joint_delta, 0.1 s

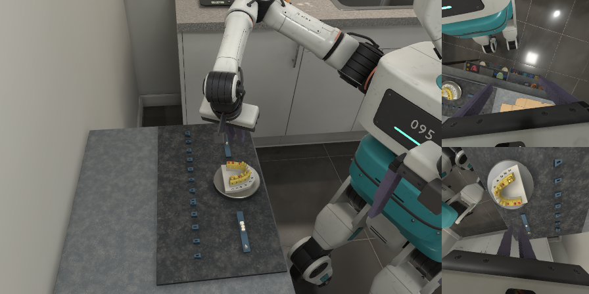R joints 125 49 -126 107 -65 103 8, 347 -331 960, -37 -27 -89, 63 -78 -3, 16. L joints 121 39 -82 115 124 -103 82, 322 137 1093, 0 0 -100, 0 100 0, 128. Torso joints 316. Camera 746 226 1584, -38 -61 -70, -86 51 3

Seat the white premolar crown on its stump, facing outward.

R486544471433525520554500
